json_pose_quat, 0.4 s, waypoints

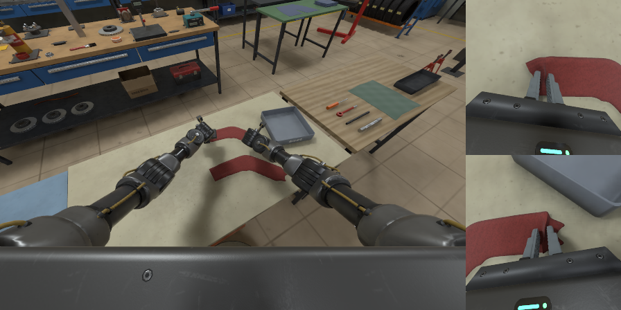R 720 -139 858, 59 -26 -76, -40 -91 0, 16. L 746 150 858, 58 9 -81, 15 -99 0, 14. Base. Head 0 55. Camera 121 0 1564, 57 0 -82, 0 -100 0
{"right": {"position": [0.720, -0.139, 0.858], "rotation": [0.069, 0.918, -0.195, 0.337], "gripper": 0.016}, "left": {"position": [0.746, 0.150, 0.858], "rotation": [0.024, -0.949, -0.074, -0.307], "gripper": 0.014}, "base": [0.000, 0.000, 0.000], "head": [-0.001, 0.961]}

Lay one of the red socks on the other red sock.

{"right": {"position": [0.724, -0.133, 0.856], "rotation": [0.070, 0.919, -0.193, 0.338], "gripper": 0.007}, "left": {"position": [0.750, 0.144, 0.856], "rotation": [0.024, -0.949, -0.073, -0.304], "gripper": 0.000}}
